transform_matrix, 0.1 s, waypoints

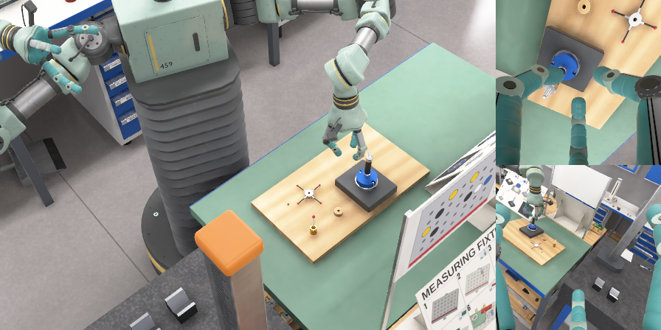R 266 -256 483, 65 75 -7, 74 -65 -17, 142, tips 0 -82 147, 71 41 147, -71 41 147. L 519 323 181, 16 4 -99, -28 -96 -8, 37, tips 0 27 147, 23 -14 146, -23 -13 146. Base. Camera 1440 -166 1370, -62 15 -77, 31 95 -7
right matrix: 0.175 0.737 0.653 0.266 -0.059 -0.654 0.754 -0.256 0.983 -0.171 -0.071 0.483; gripper: 0.142; thumb: 0.000 -0.082 0.147; index: 0.071 0.041 0.147; middle: -0.071 0.041 0.147
left matrix: 0.945 -0.282 0.164 0.519 -0.292 -0.956 0.037 0.323 0.147 -0.083 -0.986 0.181; gripper: 0.037; thumb: 0.000 0.027 0.147; index: 0.023 -0.014 0.146; middle: -0.023 -0.013 0.146
base: 0.000 0.000 0.000

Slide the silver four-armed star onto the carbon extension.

right matrix: 0.174 0.737 0.653 0.266 -0.059 -0.654 0.754 -0.255 0.983 -0.170 -0.070 0.483
left matrix: 0.965 0.003 0.261 0.511 -0.008 -0.999 0.042 0.297 0.261 -0.043 -0.964 0.166
base: 0.001 -0.001 -0.001
